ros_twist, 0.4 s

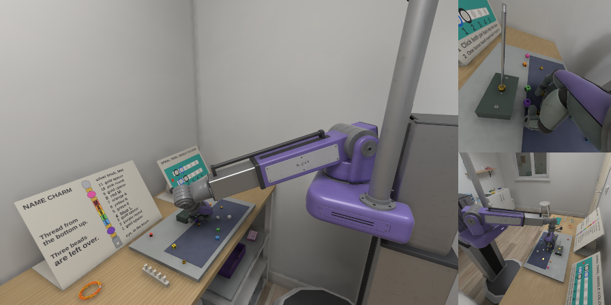R 569 243 839, 31 -9 -95, -26 -96 0, 9, tips 17 27 104, 18 67 105, 7 36 86, -9 31 78, -18 32 70. Camera 37 866 1398, 49 -82 -30, -86 -51 0

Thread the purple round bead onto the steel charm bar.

twist: {linear: {x: 0.024, y: -0.006, z: -0.039}, angular: {x: 0.00, y: 0.00, z: 0.00}}
gripper: {position: 0.009}
thumb: {thumb_x: 0.000, thumb_y: 0.000, thumb_z: 0.000}
index: {index_x: 0.000, index_y: 0.000, index_z: 0.000}
middle: {middle_x: 0.000, middle_y: 0.000, middle_z: 0.000}
ring: {ring_x: 0.000, ring_y: 0.000, ring_z: 0.000}
little: {little_x: 0.000, little_y: 0.000, little_z: 0.000}
